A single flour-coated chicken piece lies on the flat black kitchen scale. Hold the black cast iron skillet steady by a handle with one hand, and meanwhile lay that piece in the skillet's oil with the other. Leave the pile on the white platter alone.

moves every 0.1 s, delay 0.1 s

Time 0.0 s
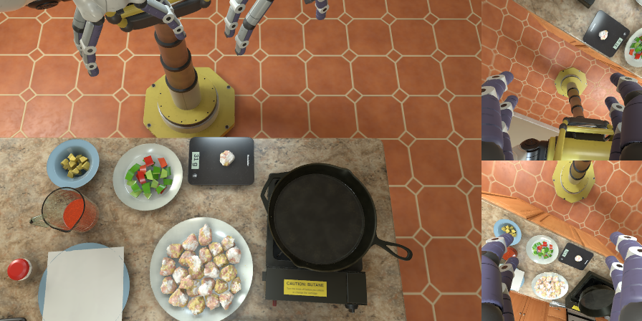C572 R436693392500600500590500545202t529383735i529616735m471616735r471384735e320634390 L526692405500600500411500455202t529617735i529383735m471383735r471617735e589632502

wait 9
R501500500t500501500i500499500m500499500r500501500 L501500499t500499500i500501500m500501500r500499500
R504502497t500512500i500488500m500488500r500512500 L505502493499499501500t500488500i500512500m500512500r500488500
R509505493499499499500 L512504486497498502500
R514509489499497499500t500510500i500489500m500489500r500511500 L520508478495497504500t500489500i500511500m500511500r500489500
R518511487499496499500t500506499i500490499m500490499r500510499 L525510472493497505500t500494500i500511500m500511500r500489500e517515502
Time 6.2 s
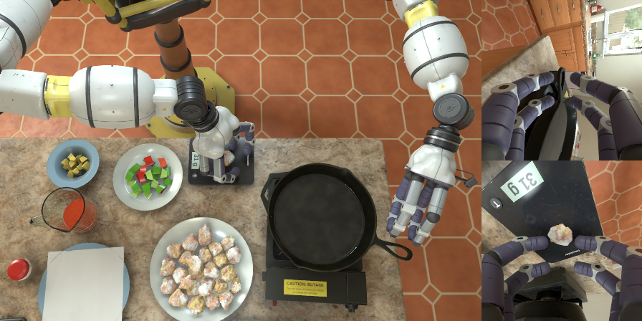C572 R498783343533593482548500588049t529462712i529537712m471537712r471463712e355680354 L614749280467540415474409467033t529529734i529471734m471471734r471529735e619715467

R500505500
R500505500
R500506500
R500505500
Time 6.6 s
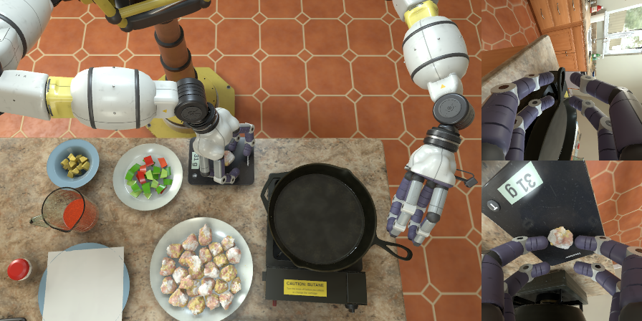C572 R498785342533593482548500588049t529462712i529537712m471537712r471463712e356681354 L614749280467540415474409467033t529529734i529471734m471471734r471529735e619715467

R500505500
R500500500t500501499
hold
Rt500500501i500501501
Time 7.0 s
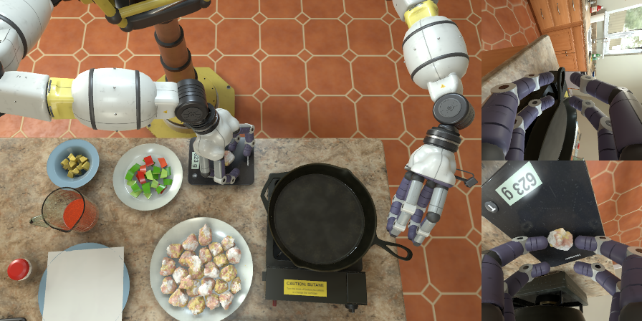C572 R498786343533593482548500588049t529462712i529537712m471537712r471463712e356681354 L614749280467540415474409467033t529529734i529471734m471471734r471529735e619715467

Rt500500501
hold
hold
R500501499t500512498i500490498m500490498r500510498 L498502493
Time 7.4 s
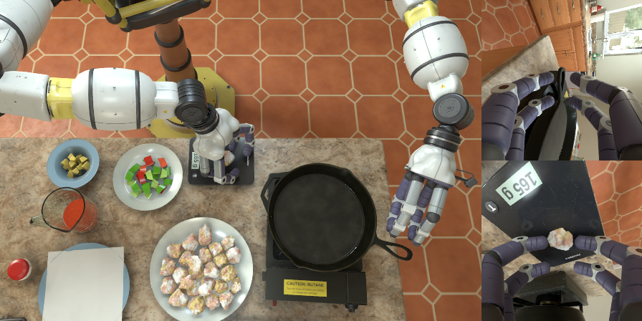C572 R498786343533593482548500588049t529463712i529537712m471537712r471463712e356681354 L614749280467540415474409467033t529529734i529471734m471471734r471529735e619715467

R501502499t500513498i500488498m500488498r500512498 L495504486
R501503499 L492506481500500499500
Rt500501499 L492506480
Rt500497499i500497499m500498499r500502499 L494506482499500499500
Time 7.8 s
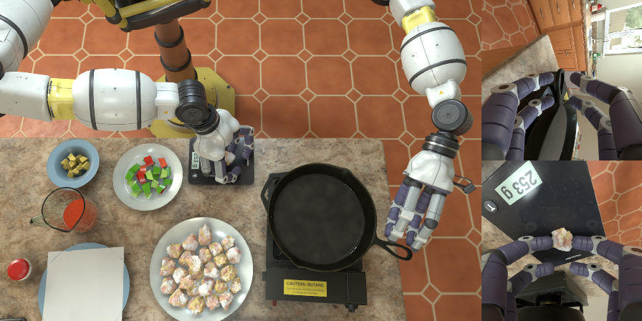C572 R499786342533593482548500588031t529473711i529529711m471527711r471473711e356681354 L612751275466541415473409467033t529529734i529471734m471471734r471529735e616717462

Rt500501497i500491496m500493497r500507497 L496506485
Rt500507496i500486494m500488494r500512494 L497506488
Rt500509496i500486494m500488495r500512495 L497504492
Rt500506499i500492498m500495499r500505499 L498502496
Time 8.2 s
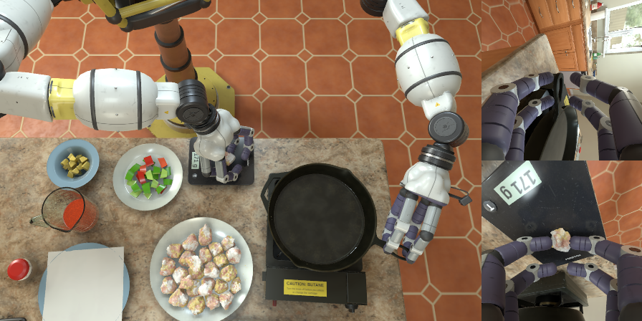C572 R499786342533593482548500588027t529472709i529524709m471520708r471480708e356682354 L609753269466540415473409468034t529529734i529470734m471471734r471529735e610719455

Rt500503500i500497500m500502503r500498503
Rt500503500i500497501 L500500500
R500500500m500503503r500497503
Rt500504499
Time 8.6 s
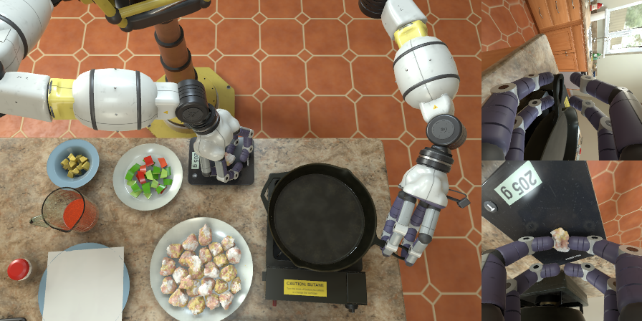C572 R499786342533593482548500588024t529474710i529523709m471517708r471483708e356681354 L609754268467540415473409468034t529529734i529470734m471471734r471529735e610720454

R500497500i500495499m500500501r500500501 Lt500496500i500505500m500504500r500495500
R501491499
R502483499 Lt500496500m500504500r500495500
R503476498t500503499i500496499e499490504 Lt500496500i500505500m500504500r500495500
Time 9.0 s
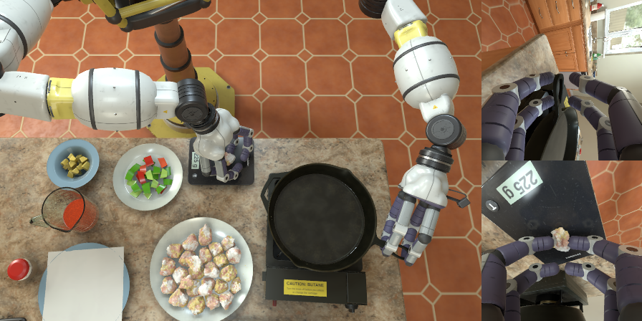C572 R499785342533593482548500588024t529474711i529524711m471518709r471482709e356681354 L609754268467540415473409468028t529526734i529473734m471473734r471526735e610720454

R504470497499501500500m500501501r500499501e500486506 Lt500496500i500505500m500504500r500495500
R506466496499501499500e501485507 Lt500496500i500505500m500504500r500495500
R509462493499502498500e503485507 Lt500496500i500500499m500504500r500495500
R513457489499503498500t500503499e506484508 Lt500496500i500499500m500504500r500495500
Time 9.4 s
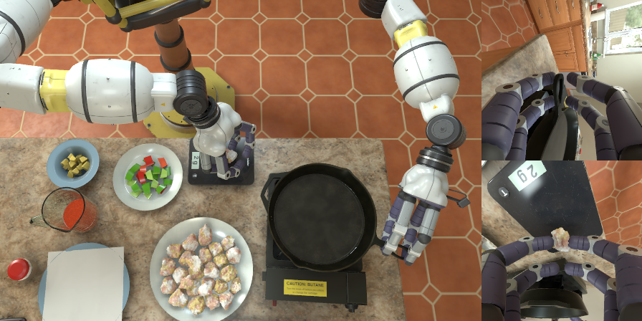C572 R500773341534592481549500587024t529474711i529524711m471518710r471482710e356676356 L609754268467540415473409468019t529522734i529478735m471477734r471521735e610720454

R518456487499503498500i500496499e512485509 Lt500496500m500505500r500495500
R522457484498503498500e517488509 Lt500496500m500500499r500495500
R527459479498504497500e521490509 Lt500496501m500500499r500495500
R530465476498504497500e526493509 Lt500496501r500494500
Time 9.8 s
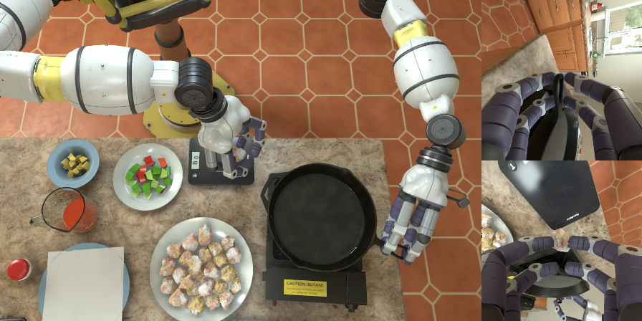C572 R508754335535591478552500585025t529474712i529524712m471518710r471482710e360670360 L609754268467540415472409468015t529517734i529476735m471479735r471515735e610720454

R534470474497503497500e530496509 Lt500495500r500500499
R537475472496503497500e534500509 Lt500499499i500502499r500498499
R539482470496504497500e537504509 Lt500495497i500509497m500508497r500491496
R542488467496505496500e540509509 Lt500491495i500516494m500516494r500483493
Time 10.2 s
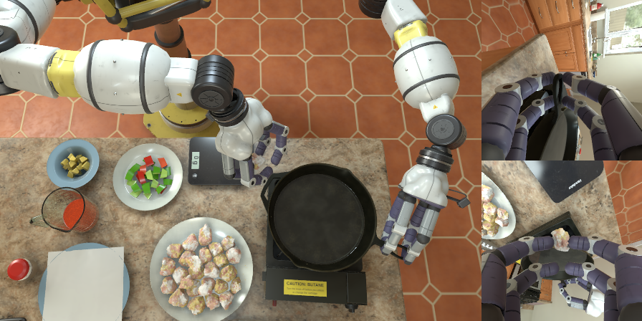C572 R521740324537590475556500583025t529474712i529524712m471518710r471482710e374669363 L609754268467540415473409468011t529513735i529476735m471477735r471513735e610720454

R542496467496504496500e540511510 Lt500487494i500521492m500521492r500478491
R541502468496504496500e540516510 Lr500479491
R538510471496504496500e537519509
R534516473495504496500e532518509
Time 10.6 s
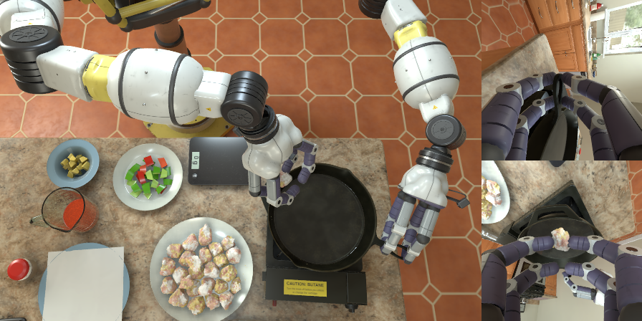C572 R538737310538588472560499580025t529474712i529524712m471518710r471482710e394675367 L609754267466540415473409468007t529511733i529479734m471480734r471511734e610720454

R530520476495504496500e526518508 Lr500480491
R525523480495503496500e521519504
R520526484496502497500e516519502
R515527487e511517501
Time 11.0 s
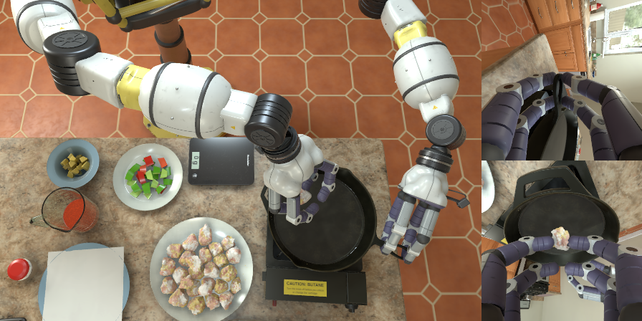C572 R551745299540586469563499578025t529474712i529524712m471518710r471482710e409685371 L609754267466540415473409468007t529511733i529479734m471480734r471511734e610720454

R512526491e508515500
R507525493e503512498
R504522496
R503519498
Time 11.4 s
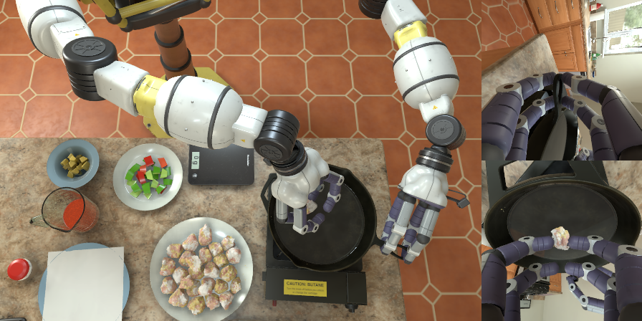C572 R556755295540585467564500577025t529474712i529524712m471518710r471482710e415692371 L609754267466540415473409468007t529511733i529479734m471480734r471511734e610720454

R502516499
R501512499
R500508499
hold
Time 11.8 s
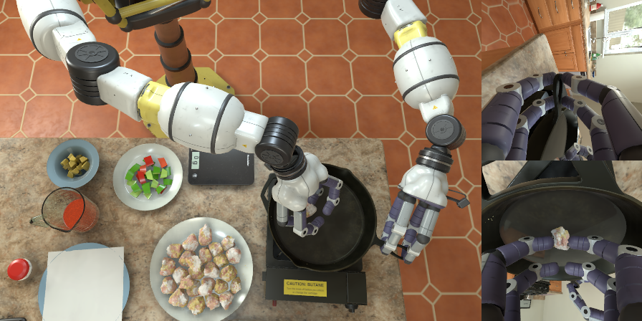C572 R557762294541585466564500577025t529474712i529524712m471518710r471482710e414696370 L609754267466540415473409468007t529511733i529479734m471480734r471511734e610720454

hold
hold
Rt500502499i500497499m500502501r500498501
R500499501t500497500i500504500m500509502r500491502
Rt500490502i500511502m500517504r500483504
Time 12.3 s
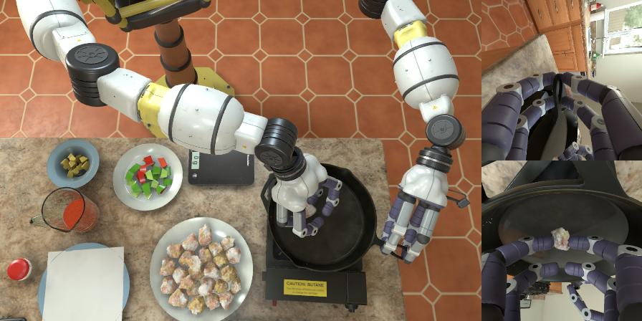C572 R557763294541585466564500577025t529474712i529524712m471519710r471481710e414696370 L609754267466540415473409468007t529511733i529479734m471480734r471511734e610720454

R500498500t500488503i500514503m500518504r500482504
Ri500511502 Lt500490496
R500497500
R500492501t500499500
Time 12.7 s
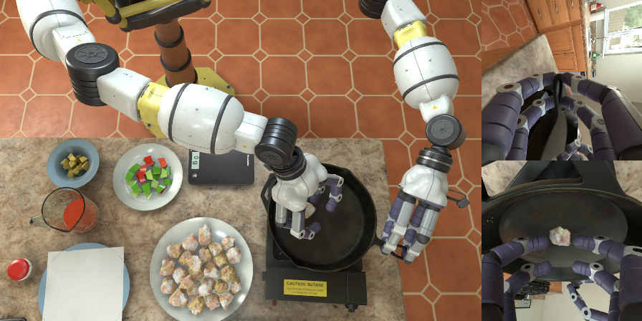C572 R557763294541585466564500577049t529462715i529537715m471536715r471464715e414696370 L609754267466540415473409468007t529511733i529479734m471480734r471511734e610720454

R499484500t500501499m500501500r500499500
R498477501t500501498
R498470502t500500499e500484507
R495462505t500499501
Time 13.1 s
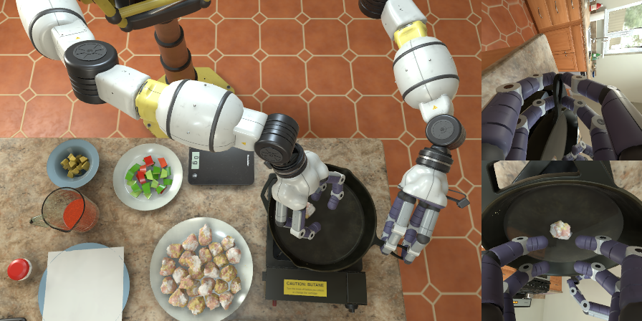C572 R556757294541585466564500577051t529462714i529539715m471538715r471462715e414694371 L609754267466540415473409468007t529511733i529479734m471480734r471511734e610720454

R492457508
R486455510
R482456513e479471500
R477459517e472468498
